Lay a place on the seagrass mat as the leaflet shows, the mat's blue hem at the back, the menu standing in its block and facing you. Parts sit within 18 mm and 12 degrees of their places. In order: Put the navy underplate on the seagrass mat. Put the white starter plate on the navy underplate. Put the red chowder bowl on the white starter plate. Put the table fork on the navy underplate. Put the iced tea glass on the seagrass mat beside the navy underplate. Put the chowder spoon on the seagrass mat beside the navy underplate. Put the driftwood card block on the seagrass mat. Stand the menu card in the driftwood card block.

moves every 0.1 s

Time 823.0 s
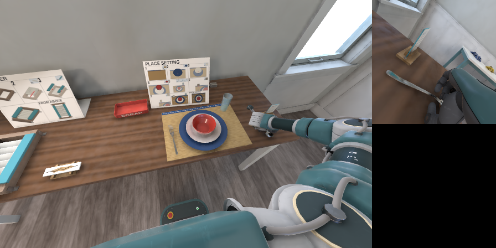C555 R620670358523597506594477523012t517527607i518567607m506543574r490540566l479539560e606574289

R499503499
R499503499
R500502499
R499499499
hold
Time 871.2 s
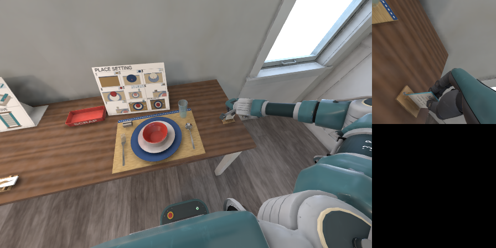C555 R565651376532594513470497595000t516538624i525552626m506551624r491540562l479540556e605561294

Ri497492497r500500497l500500498
Rr499500497l500500498
R499493499
R499483499r500501497l500501498
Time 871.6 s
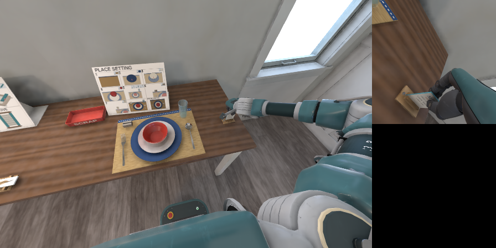C555 R565649375532594513470497595000t515538624i524552626m507551624r490540559l479540553e605560293

R494476498
R486476497
R472481495m499496498r499501499l500501499
R457486494e487495520
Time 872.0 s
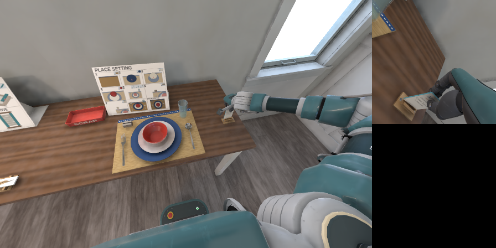C555 R558641375532594513470497595000t515538624i524551626m506552625r490541557l478541552e605558293

R446490492e478494527
R442491492r500502499
R441491491
R442490491
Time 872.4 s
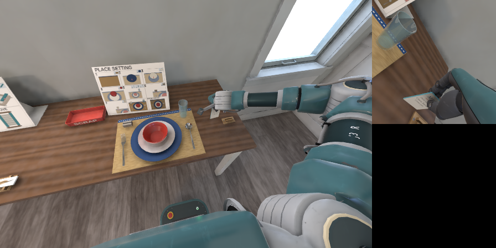C555 R535637371532594513470497595000t515538624i524551626m506552625r490543556l478541551e596556305

R442491491
R442491491
R441491491
R442491492e455496527
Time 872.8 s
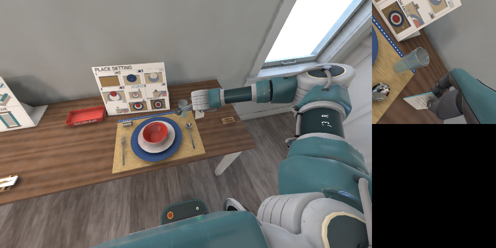C555 R515634369532594513470497595000t515538624i524551626m506552625r490543556l478541551e581556317

R442491492e455498524
R442490492e454499521
R442491491e453502518
R443491491e450500516
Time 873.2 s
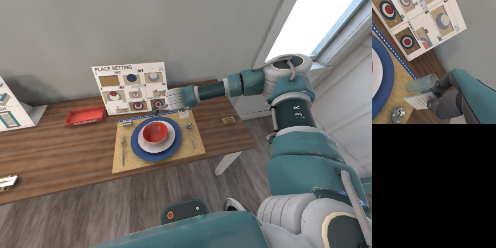C555 R489630365532594513470497595000t515538624i524551626m506552625r490543556l478541551e562555326

R442491491
R442491491
R442492492
R442491492
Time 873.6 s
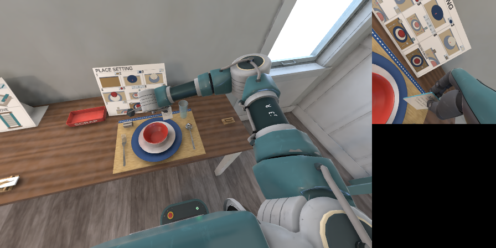C555 R469629363532594513470497595000t515538624i524551626m506552625r490543556l478541551e541557329

R446491492
R453492492
R465494494
R477496496
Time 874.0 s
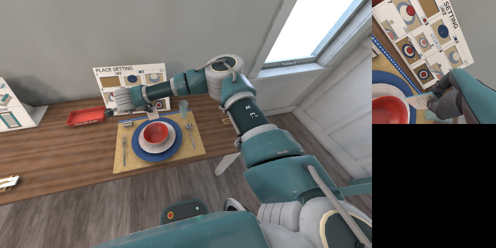C555 R449626360532594513470497595000t515538624i524551626m506552625r490543556l478541551e523557329

R487498497
R495499498
hold
hold
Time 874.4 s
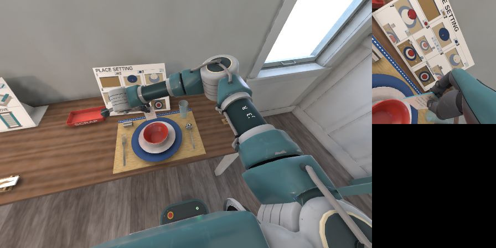C555 R447626359532594513470497595000t515538624i524551626m506552625r490543556l478541551e520558328

hold
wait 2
R500500500t503510497i499494498m500495497
hold
R500500499
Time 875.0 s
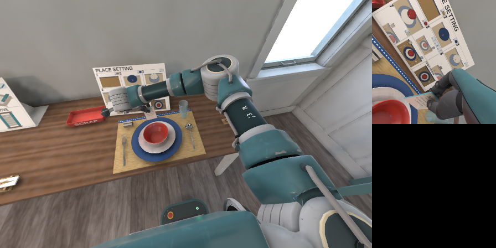C555 R447626360532594513470497595000t515538624i525551626m506552624r490543556l478541551e520558328

hold
hold
B502503500
B506513500
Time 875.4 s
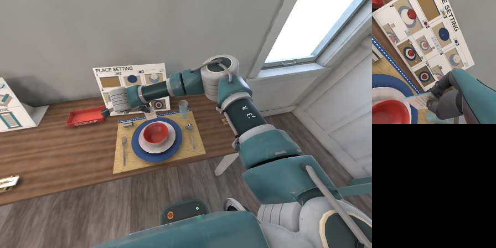C555 R447626360532594513470497595000t516537624i525551626m506552624r490543556l478541551e520558328

B511528500
B516543500
B520553500
B523558500
